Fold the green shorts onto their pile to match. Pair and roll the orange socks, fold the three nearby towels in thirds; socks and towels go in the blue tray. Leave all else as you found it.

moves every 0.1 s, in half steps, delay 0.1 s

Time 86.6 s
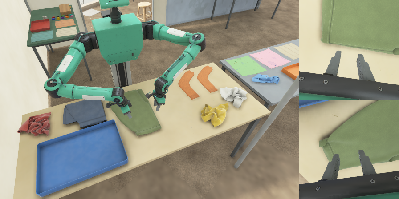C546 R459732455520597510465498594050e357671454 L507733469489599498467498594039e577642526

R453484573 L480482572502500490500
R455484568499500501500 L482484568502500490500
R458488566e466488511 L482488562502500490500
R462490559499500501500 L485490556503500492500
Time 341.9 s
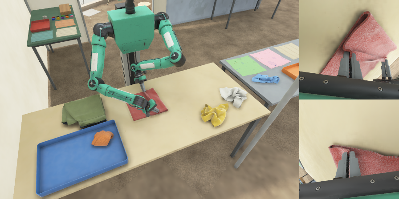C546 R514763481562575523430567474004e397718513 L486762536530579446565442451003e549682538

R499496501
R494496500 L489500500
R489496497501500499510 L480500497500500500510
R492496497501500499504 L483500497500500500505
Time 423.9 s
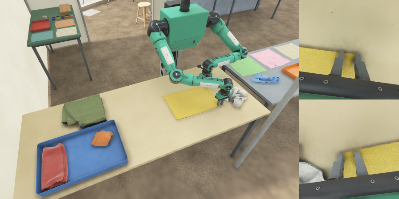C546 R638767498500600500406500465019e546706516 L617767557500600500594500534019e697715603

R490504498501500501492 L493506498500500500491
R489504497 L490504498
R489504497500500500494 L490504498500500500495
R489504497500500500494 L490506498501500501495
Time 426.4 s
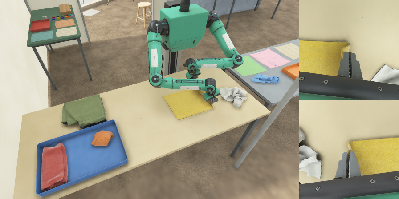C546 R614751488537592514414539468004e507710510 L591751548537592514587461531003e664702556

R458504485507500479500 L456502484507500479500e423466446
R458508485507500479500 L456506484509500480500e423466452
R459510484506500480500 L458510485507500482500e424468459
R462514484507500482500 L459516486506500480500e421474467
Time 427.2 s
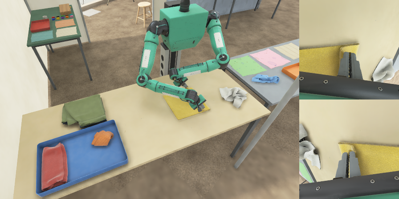C546 R597758482559577522427563473004e486717520 L574758541560577522573436526003e629690541

R475526491504500490500 L472528491503500492500e437480492
R486516494 L485516495e459488495
hold
L503500503
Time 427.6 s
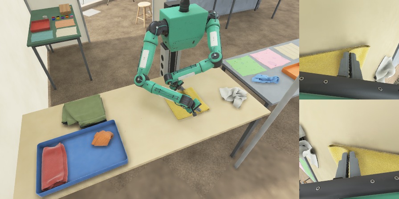C546 R593762480563574524430567474004e483719522 L570762540563574523570433525003e621687540

hold
hold
hold
R500498503500500500506 L500498503499500499507
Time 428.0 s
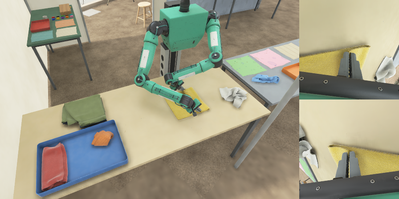C546 R594762480563574524430567474004e483719522 L570762540563575523570433525003e621687540

L500500503
R500498503
R500498503500500500497
hold
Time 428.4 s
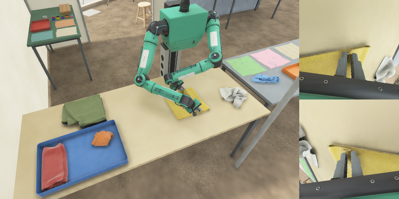C546 R593762480563574524430567474005e483719522 L570763540563574523570433526009e620687540

R501498501500500500505
hold
hold
R499498501499500499510 L499498501500500500509
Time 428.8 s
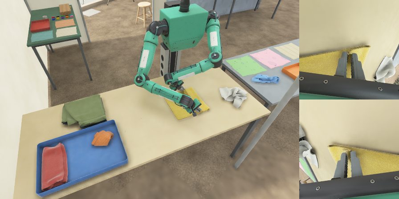C546 R594762480563574524431567474018e483719522 L570763540563574523570433526011e620687540

L497498500
R494498500499500501500 L494498500500500503500
R489498497499500504500 L490498498499500504500
R482498495498500507500 L485498495496500507500
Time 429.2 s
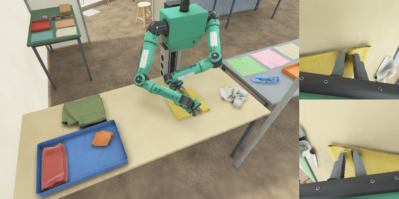C546 R592762480562575523430566474019e482718522 L568762539561576522571435526018e620687540

R473496492497500508500 L476496492496500513500
R468496489494500511500 L469496491494500517500
R463496488493500515500 L463496488491500520500
R462494487493500518500 L462496487491500522500
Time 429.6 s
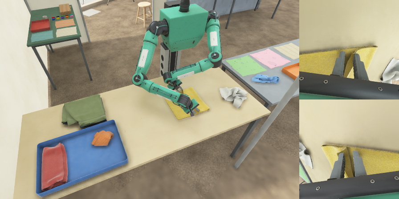C546 R584762477554582520423558472019e479715521 L560762536551584518579446529018e619687540

R458492485494500520500 L459494486491500522500
R458490485491500522507 L458490485490500524507
R451486484488500528500 L452484485488500528500
R447482482487500532507 L449484482488500531508
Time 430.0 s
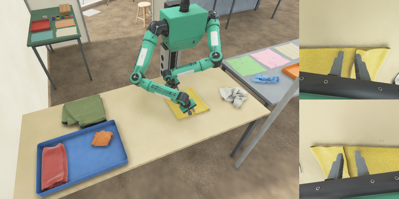C546 R575760474541590515416544469026e475710518 L552760533536592513587461532025e621686540

R444482482487500535500 L447484482488500534500
R442490481487500535500 L444490482488500534500e511500500
R440498478485500536500 L442500481487500532500
R441506479488500534500 L445506481488500528500
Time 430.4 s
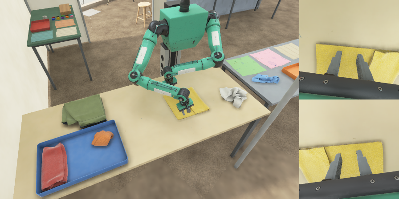C546 R562759469516599505407517466032e473704514 L539758529513599505593486534032e622686540

R448510483490500530500 L452510485490500524500
R465508489493500521500 L466508491493500518500
R486502497496500510500 L486504497
L499500501
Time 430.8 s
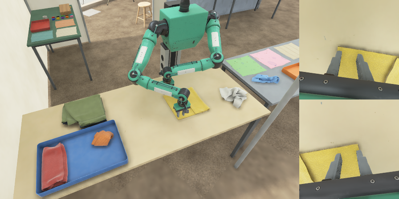C546 R554760466500600500406500466032e473702513 L532760526500600500594500534032e622689541

hold
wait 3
R503498503
L503498503
R501498504
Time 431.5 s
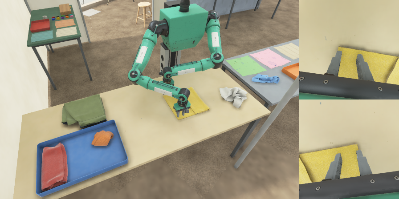C546 R555760466500600500406500466032e473702513 L532760526500600500594500534032e622689541

L501498501
hold
R501500501 L500500503
R501512499 L499514501
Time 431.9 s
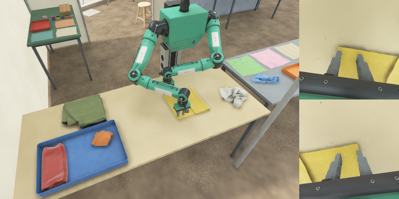C546 R555761467500600500406500466032e473702513 L532761526500600500594500534032e622689541

R504526496 L499528501
R504528499 L499530501
R503522500 L501524501
R500514500 L501516501
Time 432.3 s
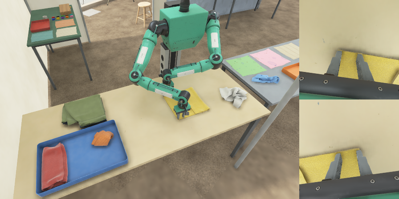C546 R555767466500600500406500466032e475704513 L532767526500600500594500534032e621692542

R500510503 L501510501
L503506503
R501506501500500500490 L503506503500500500490
R503506503500500500490 L504506504500500500490
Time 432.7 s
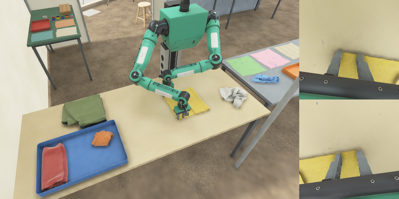C546 R555767466501600500406501466026e475704513 L532767526500600500594500534026e621693542

R504506504501500501490 L507506504500500500490
R506506506501500501495 L507506504
R507506504500500500494 L508506503500500500494
R508506506 L511506506
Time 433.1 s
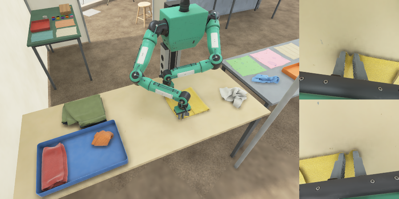C546 R556767466501600500406501466011e476704513 L532767527500600499594501534011e622693542

R508506506500500500494 L511506506501498499495
R508506506500500500495 L511506506501498499495
R507506504 L510506504
R508506506500500500495 L510506504
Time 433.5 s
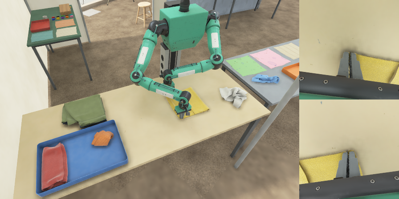C546 R558767466501600500406500466000e477705513 L534767527500600499594500534004e623693542

R508506506 L510506504
hold
R504506504 L507506504
hold
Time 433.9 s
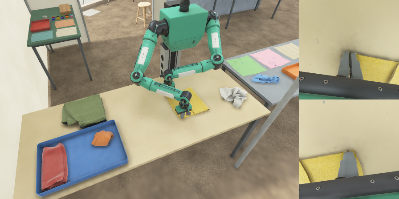C546 R558767467500600500406500466000e477705513 L534767527500600499594500535003e624693542

hold
L506506503
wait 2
R501498504e500494494
R501490504
R500488503
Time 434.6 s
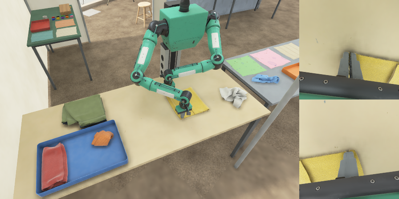C546 R558766467500600500406500466000e477704512 L534767527500600499594500534004e624693542

R499488501500500500518
R497490503
R496492501500500500526
R494494500
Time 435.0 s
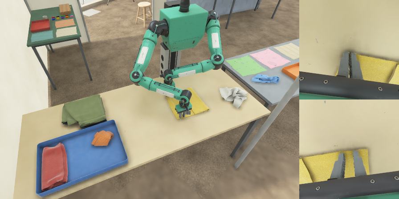C546 R557765467500600500406500466034e476703512 L534767527500600499594500535003e624693542

R494496500500500500508
R496496501
R496498501
hold
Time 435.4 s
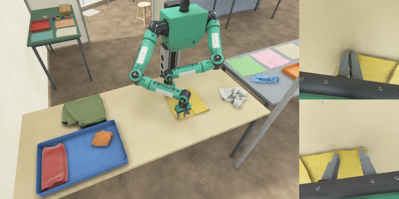C546 R556764467500600500406501466042e475703512 L534767527500600499594500535003e624693542

hold
R500498503
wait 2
R499506501
R497512503
R496516504
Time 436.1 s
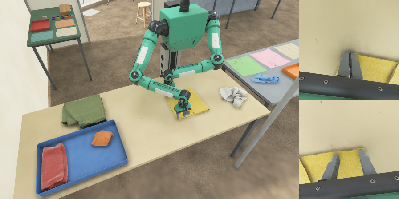C546 R556766467500600500406500466042e475703513 L534767527500600499594500535004e624693542

R496514501
R499508501
R499506501500500500490
R501506501500500500490
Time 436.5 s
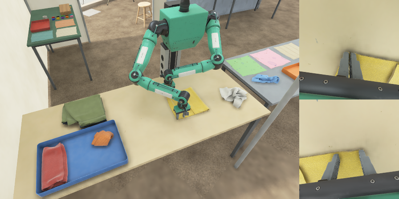C546 R555767467501600500406501466041e474704513 L534767527500600499594500535003e624693542

R503506503499500501494
R504506504
R504506504500500500492
R507506504
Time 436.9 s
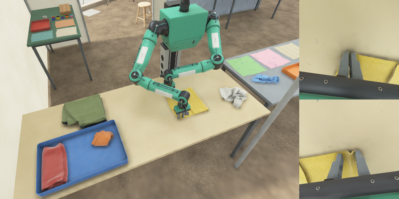C546 R556767467501600500406500466020e475704513 L534767527500600499594500535003e624693542

R507506504500500500492
R508506506
R508504506500500500494
R508506506500500500494
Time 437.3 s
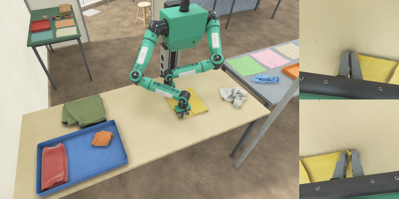C546 R556767467501600500406500466005e475704513 L534767527500600499594500535003e624693542

R508506506
hold
R507506504
R507504504500500500490
